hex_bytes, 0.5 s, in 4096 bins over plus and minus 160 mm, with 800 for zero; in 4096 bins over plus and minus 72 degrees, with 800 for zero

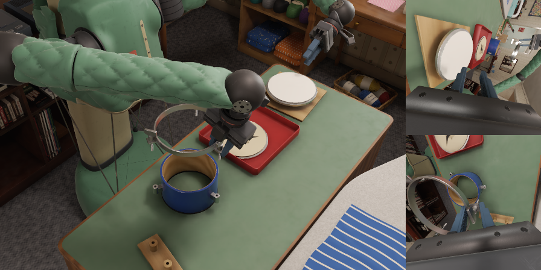R 46 812 759, -20 97 17, 74 26 -62, 28. L 363 940 1290, -60 44 -67, -29 -90 -33, 31. Base. Camera 1926, 1 71 70, 100 -1 0

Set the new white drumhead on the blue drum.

7FD805802800800800FF37E049274379181F7F0B7D800800800
